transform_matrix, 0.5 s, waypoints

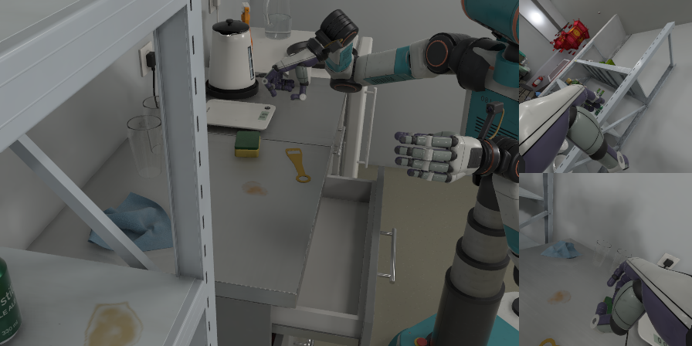R 441 -359 1054, 32 19 -93, 79 -60 15, 16, tips 17 23 104, 17 72 105, 6 36 87, -9 31 78, -18 33 70. L 538 131 1193, 69 -72 4, -67 -65 -37, 93, tips 15 10 122, 21 -103 119, 4 -105 123, -13 -106 119, -28 -101 98. Camera 1182 701 1635, -46 -72 -52, -85 53 1
right matrix: 0.526 0.789 0.317 0.441 0.780 -0.596 0.191 -0.359 0.339 0.147 -0.929 1.054; gripper: 0.016; thumb: 0.017 0.023 0.104; index: 0.017 0.072 0.105; middle: 0.006 0.036 0.087; ring: -0.009 0.031 0.078; little: -0.018 0.033 0.070
left matrix: -0.291 -0.665 0.688 0.538 -0.227 -0.650 -0.725 0.131 0.929 -0.367 0.038 1.193; gripper: 0.093; thumb: 0.015 0.010 0.122; index: 0.021 -0.103 0.119; middle: 0.004 -0.105 0.123; ring: -0.013 -0.106 0.119; little: -0.028 -0.101 0.098

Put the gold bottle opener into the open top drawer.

right matrix: 0.418 0.908 0.002 0.400 0.908 -0.418 0.000 -0.339 0.001 0.002 -1.000 0.904; middle: 0.006 0.036 0.086; little: -0.018 0.033 0.071
left matrix: -0.291 -0.665 0.688 0.539 -0.227 -0.650 -0.725 0.131 0.929 -0.367 0.038 1.193
